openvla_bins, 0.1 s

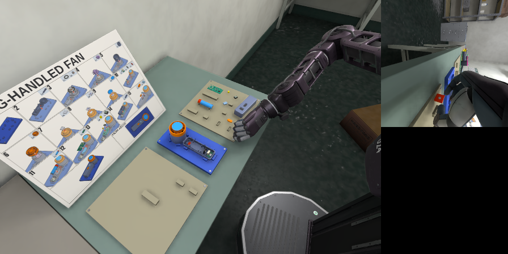R 147 13 677, -68 18 71, -38 73 -56, 12, tips 14 22 91, 15 57 91, 5 37 62, -8 34 56, -18 33 50. Base. Camera 561, -2 -61 -79

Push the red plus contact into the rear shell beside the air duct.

128 128 128 128 128 128 39 128 128 128 128 128 128 128 128 128 128 128 128 128 128 128 128 128 128
